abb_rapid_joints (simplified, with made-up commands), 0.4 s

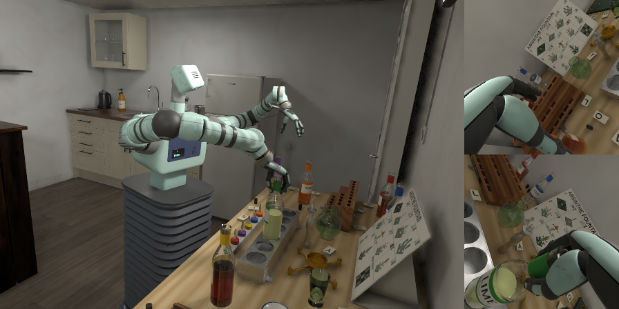R joints 109 41 -93 90 -108 49 -157, 551 30 1065, 5 1 -100, 72 69 4, 20, tips 13 22 104, 18 56 105, 3 53 105. L joints -17 93 58 117 128 -105 59, 361 430 1198, 0 0 -100, -100 0 0, 81, tips 13 10 103, 18 -89 104, 3 -89 105. Torso joints 268. Base. Camera 1060 -855 1448, -61 75 -25, 76 65 6
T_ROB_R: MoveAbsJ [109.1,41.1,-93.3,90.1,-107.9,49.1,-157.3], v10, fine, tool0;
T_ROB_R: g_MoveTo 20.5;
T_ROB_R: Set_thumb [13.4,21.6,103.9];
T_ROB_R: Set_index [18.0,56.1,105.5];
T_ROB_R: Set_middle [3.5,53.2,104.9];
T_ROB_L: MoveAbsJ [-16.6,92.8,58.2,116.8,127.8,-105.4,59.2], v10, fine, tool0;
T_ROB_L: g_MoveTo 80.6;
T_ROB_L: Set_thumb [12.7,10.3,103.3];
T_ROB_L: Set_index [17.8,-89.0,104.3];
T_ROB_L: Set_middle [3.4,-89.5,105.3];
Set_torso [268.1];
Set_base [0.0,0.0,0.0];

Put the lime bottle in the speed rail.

T_ROB_R: MoveAbsJ [106.0,39.7,-94.8,90.3,-112.4,46.1,-153.1], v100, fine, tool0;
T_ROB_R: g_MoveTo 6.0;
T_ROB_R: Set_thumb [14.4,38.6,98.9];
T_ROB_R: Set_index [17.1,42.1,101.2];
T_ROB_R: Set_middle [3.5,50.2,103.9];
T_ROB_L: MoveAbsJ [-16.6,92.7,58.2,116.8,127.8,-105.5,59.2], v10, fine, tool0;
Set_base [0.0,0.1,0.0];
